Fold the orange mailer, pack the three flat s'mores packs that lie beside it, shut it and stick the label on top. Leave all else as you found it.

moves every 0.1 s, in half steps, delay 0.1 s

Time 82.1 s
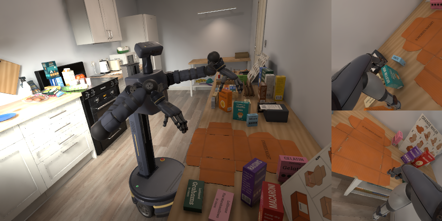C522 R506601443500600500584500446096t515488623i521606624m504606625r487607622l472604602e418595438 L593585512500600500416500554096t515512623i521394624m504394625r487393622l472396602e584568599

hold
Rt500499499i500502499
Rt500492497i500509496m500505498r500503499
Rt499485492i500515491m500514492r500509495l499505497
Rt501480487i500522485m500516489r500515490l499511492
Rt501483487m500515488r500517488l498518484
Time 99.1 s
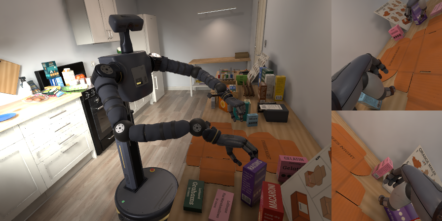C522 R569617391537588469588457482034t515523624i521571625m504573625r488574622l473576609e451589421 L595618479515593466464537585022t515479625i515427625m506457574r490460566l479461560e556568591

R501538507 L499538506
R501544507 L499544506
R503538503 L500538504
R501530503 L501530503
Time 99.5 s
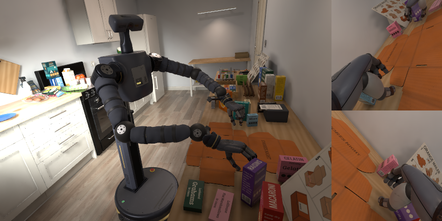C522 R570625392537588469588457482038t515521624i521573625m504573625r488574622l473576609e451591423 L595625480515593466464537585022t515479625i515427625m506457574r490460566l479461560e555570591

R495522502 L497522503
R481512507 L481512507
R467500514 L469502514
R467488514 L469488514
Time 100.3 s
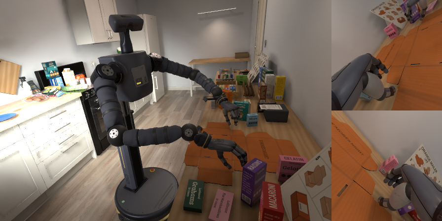C522 R561623396540587470588455485038t515520625i521573625m504573625r488574622l473576609e443595422 L588623483513593466465536586024t515480624i515426625m506457574r490460566l479461560e553573595

R420496556500476476500e386514494 L478478496511520514500t500503500i500498500
R409502564502474472500 L475484497513522515500
R410504567504474471500 L475484497512524517500t500503500i500497500
R417504565506474472500 L475484497510524518500i500498500
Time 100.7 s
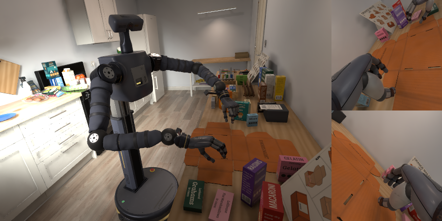C522 R545622409559578478580439499038t515520625i521573625m504573625r488574622l473576609e421598421 L583619482499596473475526593027t515483624i515424625m506457574r490460566l479461560e558560593

R423506562511476472500 L475484497510524516500t500503500i500497500
R429504558515478472500 L474486499510524516500
R434504553517478473500 L475482497510524516500t500503500i500497500
R442504550519478473500 L475482497510524516500
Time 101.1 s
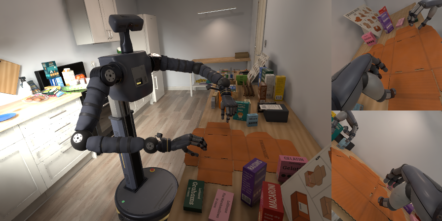C522 R529622422576565496565424506038t515520625i521573625m504573625r488574622l473576609e401597424 L577616482483597482490517598031t514485624i515421625m506457574r490460566l479461560e559560589

R447502548522480475500 L475482497511524514500t501503500i500497500
R451504546522480475500 L477484498511524514500
R454506543522480475500 L478484499511524514500t500503500i500497500
R456514544521480474500 L478482499509526513500t500502500
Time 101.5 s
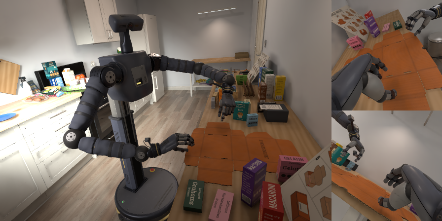C522 R518622433586548517549413501038t515520625i521573625m504573625r488574622l473576609e392595426 L571612482470595494507509599036t515488624i515418625m506457574r490460566l479461560e560560582

R459524545515482472500 L478482499509526513500t500503500i500498500e503492460
R467536542504490467500 L478482501509524515500t500502500e504490458
R476544537493496466500 L478484501509524513500t500502500i500498500e502492457
R485540528489500471500 L482486501508520510500e500496461
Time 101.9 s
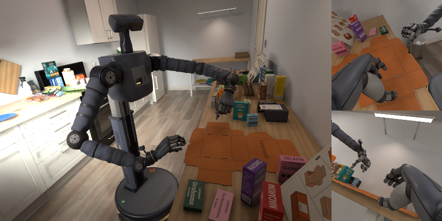C522 R510627443592526529528404499038t515520625i521573625m504573625r488574622l473576609e392600431 L566608482460592506525504597040t515491624i515416625m506457574r490460566l479461560e561558574

R493530519490502478500 L487490499507516510500e498494471
R498516510494502489500 L494494499e500498480
Le500500496
hold
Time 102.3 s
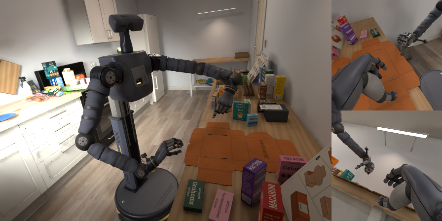C522 R509632446595515527515401504038t515520625i521573625m504573625r488574622l473576609e396606438 L564606483457589514534502594041t515492624i515415625m506457574r490460566l479461560e560557568

R500500500
R504500500t500504500i500497500m500496500r500496500l500496500
R523502502t500506499i500499500m500499500
R544506505500498500500t501513497i500495499m500497499r500495500l500495500
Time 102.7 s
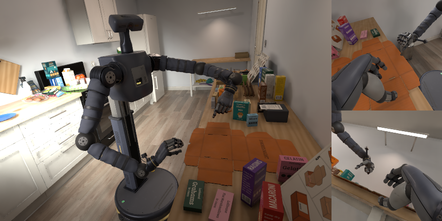C522 R509632446595516527515401504037t515521625i521573625m504573625r488573622l472575609e397606438 L564606483457589514534502594041t515492624i515415625m506457574r490460566l479461560e560557568

R553508504t500505500i500496500m500495500r500495500l500495500
R553506504i500492500m500493500r500495500l500495500
R536504503t499500501i500495501m500496500r500495500l500495500
R518502499t499503500m500495500r500495500l500495500
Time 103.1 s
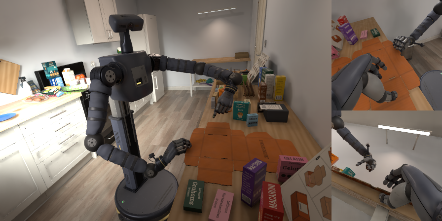C522 R521634448595515528515401504023t515528624i521566625m504566625r488566622l472568609e406610439 L564606483457589514533502594041t515492624i515415625m506457574r490460566l479461560e560557568

Rt500502499m500499500r500497500l500497500
Rt501510497i500495498m500497499
Rt501517495i500491497m500495498r500496500l500496500
R502500501t502524491i500487495m500493497
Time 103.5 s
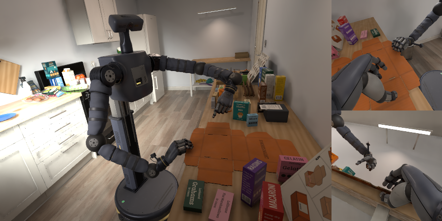C522 R522634447595516528515401504012t516535623i521561625m504563625r488562622l472564609e408610439 L564606483457589514534502594041t515492624i515415625m506457574r490460566l479461560e560557568

Rt502521491i500489496m500494498
Rt502517492i499489496m500495498r500498500l500498500
Ri499488496
Rm500495499r500498500l500498500
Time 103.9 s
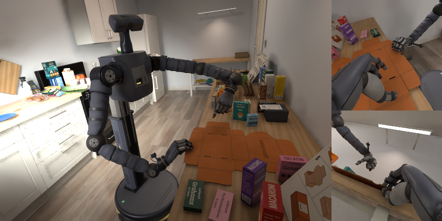C522 R522634447595515528515401504000t516544620i521557623m504558623r488558622l472560609e408610439 L564606483457589514533502594041t515492624i515415625m506457574r490460566l479461560e560557568

R497500501t502517492i500487495r500498500
R489500506t502518492m500495499r500497500l500498500 L500504500
R474500512t502519491i499486495m501494498r500495498 L500510500
R456500524l500498500 L498522499
R441500532 L497534501
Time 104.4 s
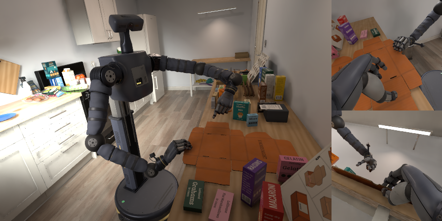C522 R519634449595516528515401504000t516544621i521557624m504557624r487557622l472557609e406610440 L564607483457589514533502594041t515492624i515415625m506457574r490460566l479461560e560558568

R433500535500502500500t502521490i499486494m500494498 L497542501
R433500535 L500542500
R436500534500502500500 L500542500
R436500534i500485494r501498499l500499500 L500544500
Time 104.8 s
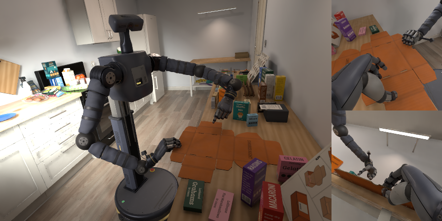C522 R506634456595516527515401504000t516543621i520556624m504556624r487556621l472556609e393608442 L564615483456589514534502594041t515492624i515415625m506457574r490460566l479461560e559562566

R435500536 L500544500
R438500533 L500542500
R453500525500502500500 L500540500e494512489
R471500515t502522489m500494497r500499500l501499500 L500540500
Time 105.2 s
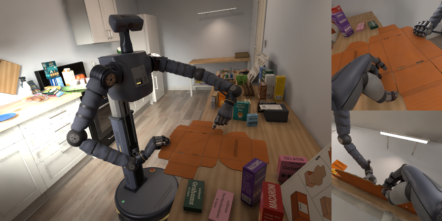C522 R494634462595516526515401504000t516543622i519556624m504556624r488556621l472555609e382604445 L564624483457589514534502594041t515492624i515415625m506457574r490460566l479461560e557567564

L500538500
L500536500
L502524501
hold
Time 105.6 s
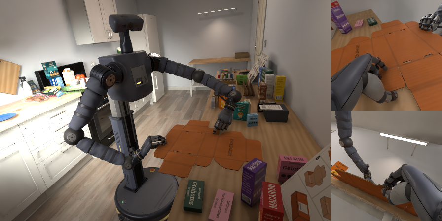C522 R488634465596516525515401505000t516543622i519556624m504556624r488556621l473554609e379602446 L564631482456589513533503594041t516492624i516416625m506457574r490460566l479461560e556569562

hold
Rt502517492i500488495m500495498 Lt498500500i497498500
Rt500506498i500496499m500498500r500499500
Rt500499500i500501500m500501500r500501500l500501500 Lt497500500
Rt500498500i500502500m500502500r500503500l500503500 L498522504i496498500
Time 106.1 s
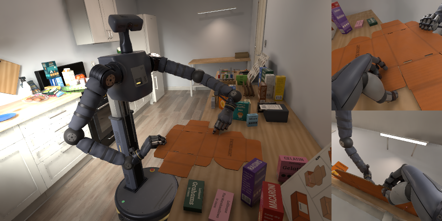C522 R488634465596515525515401505000t516543622i519556624m503556624r488556622l473554609e379602446 L564631482456589513534503594041t517492624i517416625m506457574r490460566l479461560e556569561

R503500499t500497500i500503500m500504500r500504500l500504500 Lt497499500
Rt500497500i500504500m500504500r500504500l500504500 Lt497499500i496497500
Ri500502500m500502500l500503500 Lt496499500
hold
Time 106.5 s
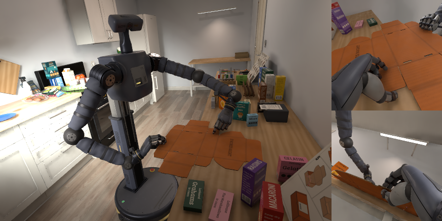C522 R488634465596516525515401504006t515539622i519559625m504560624r488560622l473558609e379602446 L564631482456589513534503594041t516492624i516416625m506457574r490460566l479461560e556569561

R503498497t500495500i500503500m500503500r500506500l500506500 Li496496500
R511480496501502498500t500492501i501505500m500506500r500507500l500507500
R519460493499504497500t500492502i501505501m500505501l500507500
R527438490499506497500t500488502i501508501m500508501r500507500l500509500
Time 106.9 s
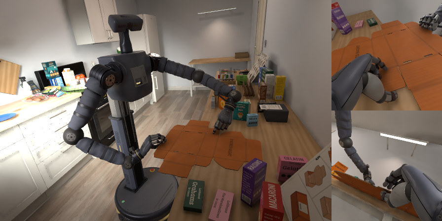C522 R488633465596516525515401504011t515536622i519562625m504562624r488563622l473562609e379602446 L564631482456589513534503594041t515492624i515416626m506457574r490460566l479461560e556569561

R532424488498508495500i501505501m500505501r500504500
R540422490499508493500t499486500i501509500m500509500r500508500l500510500 Li496495499
R546426490498506495500t499494500i501502500m501502500r500502500l500503500
R553430494498504495500t499488499i500509500m501509500r500509500l500509500
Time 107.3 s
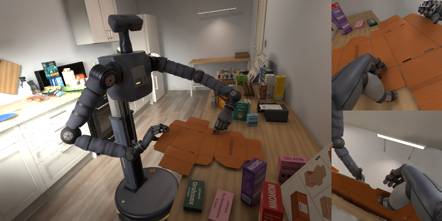C522 R493619464597513520512401505034t516521625i521570626m503570625r488571622l473572609e377600445 L564631482456589512534504594041t515492624i515415626m506457574r490460566l479461560e556570561

R557436495498502495500t500496499i500504500m500504500r500504500l500504500
R562444495499500493500t500490499i500511500m500511500r500511500l500508500
R565450497t501497500i500505500m500505500r500505500
R567458498500500496500t501492500i500510500m500510500r500510500l500507500
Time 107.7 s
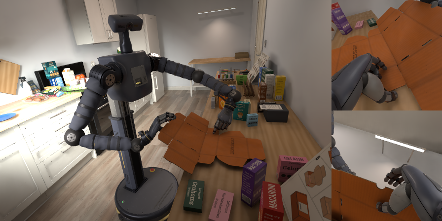C522 R506603463598508518507400507057t514507624i521579626m504579625r488580622l473581610e383603444 L564631482456589512534504594042t515492624i515414625m506457574r490460566l479461560e556570562

R568464496498500495500t501496500i500506500m500506500r500505500l500505500 Lt496498500
R571472495t500492499i500510500m500510500r500509500l501506498
R571474495499500497500i500506500m500506500l500506498 Li497498500
R572478496t500492500i500509500m500509500r500509500l500508497
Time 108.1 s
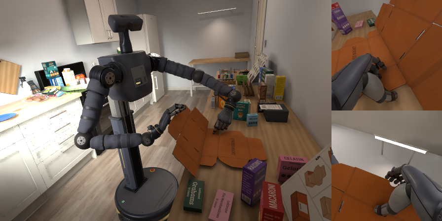C522 R519594462598505518504400508076t515498623i521589626m504589625r488589622l473589609e395608443 L564631482456589512534504594042t515492624i514413625m506457574r490460566l479461560e556570562

R577484496499502497500t500496500i500505500m500505500 Li498499500
R583492496t500495500i500507500m500507500r500507500l499508497 Li498500500
R588502496500500500500m500505500r500505500 Lt496498499i499502500
R578524492504500506500t500499500 Li499503500
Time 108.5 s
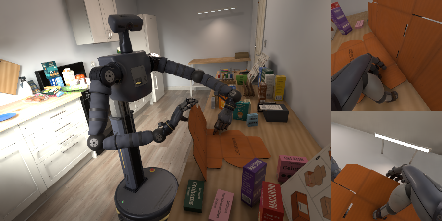C522 R535590462598504517502400508094t515489623i521598626m504597625r487598622l472597606e410612443 L564631482457589512534503594044t516493624i514411625m506457574r490460566l479461560e556569561

R568544487505500513500t500501501 Lt497497499i499504500
R557548482507500519500t500502501 Lt497497500
R549544480508500521500t499502501m500497500 Li499505500
R534528483508500517500t499507502i500496501 Lt498497501i500506501
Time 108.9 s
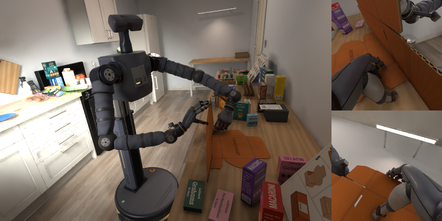C522 R549597460598511518511401505096t516489623i521601626m504602625r487603622l472599605e422613443 L564631482456589512533504594044t516493624i514411625m506457574r490460566l479461560e556570562

R520514489t499509502i500495501m500497500l500502499 Li499507501
R509506495501500503500t499501500i500501499m501500500 Lt498497501i499507501
Rt498499499m500501500l500502499 Lt498497500i499508500
Rt498497499i500504499m500501500 Lt499496500
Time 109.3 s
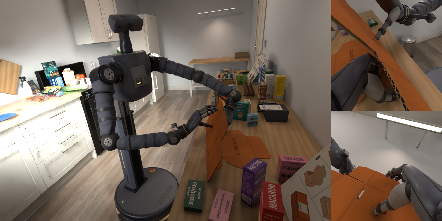C522 R553600458597518519518402502089t516495625i521597627m504600625r487602622l472600605e425613442 L564631482456589512533504594044t516493624i515411625m506457574r490460566l479461560e556570562

Rt498497499 Li499508500
R504500500500498500500t497498499r500499500 Li499509500
R507482503500486500500i500499500
R509464504500474500500t498502500i500497500m500497500r500497500l500498501 Li500510500
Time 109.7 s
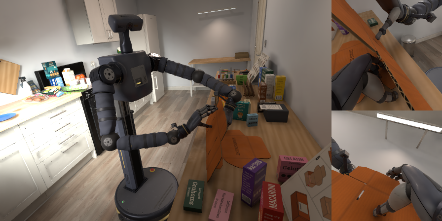C522 R553600458596518519518402502093t516493624i521601625m504601625r487602622l472601604e425612441 L564631482456589512533504594044t517493624i515412625m506457574r490460566l479461560e556570561

R503460503500472504500t500508502i500497501m500498500r500497500 Lt500495500
R494464504502478510500t501516503i500494501m500496500r500494500l500495502 Li500511500
R485468504503488512500t501525502i499489501m500494500l500496502
R480470504504496515500t501524501i499489501m500494500
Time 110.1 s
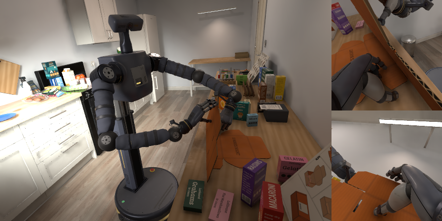C522 R553592460591522536522402505086t515498625i521597626m504599625r487598622l472598606e428604428 L564631481456589512533504594043t518493624i515413625m506457574r490460566l479461560e556570561

R476476504503500517500t500523498i500489500m500493500r500498500l500498501 Li499511500
R472480505503500517500t501521496i500488500m500492500r500495500l500496502 Lt499495500
R469486506505500518500t501524492i500480497m500483499r500492500l500493502 Li499512500
R469490506503500517500t498487499i500507498m500497500r500497500l500498501
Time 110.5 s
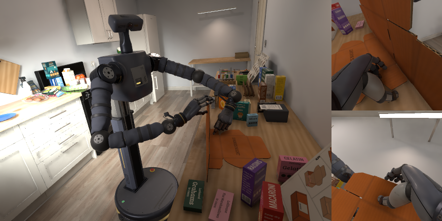C522 R547587461587531538533406502045t516526625i521582627m504590625r488593622l472594607e421600423 L564631482456589512533504594042t518492624i515413625m506457574r490460566l479461560e556570561

R467494505502500519500i501508499m500495500r500492500l500495501
R464498506504500520500t498491503i500496500m500503501l500494500 Li500512500
R462500507504500520500t500502501i500489500m500499500r500493500l500495500 Lt500498500
R462504507503500517500t500502501i500498500m500496500r500497500 Lt499498500i500513501
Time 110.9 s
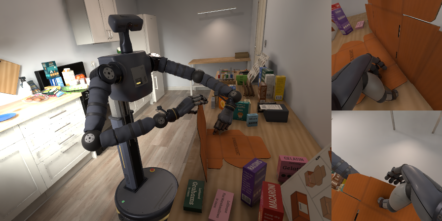C522 R539586463582542539546411500050t515518624i521583626m504582625r488584622l472586610e414597421 L564631481456589511533504594040t518490624i515413625m506457574r490460566l479461560e556570561

R461508508503500517500t500501500i500497500m500489500r500491500l500493500 Lt499499500
R459512508503500517500t500503499i500496499m500499500r500490500l500490500 L500520509t498499500i500507500
R462516507502500514500t501514497i500488498m500500499 L501508512506496496500t497496500m500500499r500500499l500500499
R464516506503500512500t501519495i500488498m500500499r500495500l500495500 L502490514505490494500t498490499i501512499m500500497r500500497l500500497
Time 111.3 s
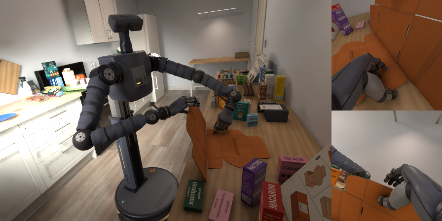C522 R529587464576551540557418498038t515522625i521574626m504576626r488576622l472577610e405594419 L564631481456589511533505594039t518489624i515414626m506457574r490460566l479461560e556570561

R470514508502498510500t502524492i500487497m500495498 L506466520502484490500t499480497i501522497l501500497
R474510508500498509500t501518494i500490498m500494499r500497500l500497500 L504444524498482490500t501477496i502523496m500500497r500500497e517464574
R475510506502500505500t501513496i500492498m500494499r500496500l500496500 L496446538494486489500t501478495i502521495m500500497r500500497l501499497e512464585
R476514504501500503500t501510496i500491497m500495499 L488462550492490488500t499506502i499495502m500500503r500500503l500500503e505472590
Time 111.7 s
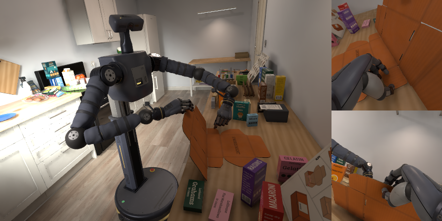C522 R522591465571557541563423497008t517544618i521560623m504574624r488570622l472572610e398591419 L565625485461592507523502597010t516471622i516435623m506457571r490460563l479461557e558566573

R474520504 L488472556491494487500m500501503r500500502l500500502
R469524506t501511495i499488496m500495499r500496500l500496500 L489474557490494489500t499510504i498491504m500500504r500500504l500501503
R462530507499500497500t500510496i499487496m500496500 L488474554490494489500t500499500i500502500r500500501l500500501
R462532507500500496500t500511496m500496500 L487478547492496490500t500499500i500502500
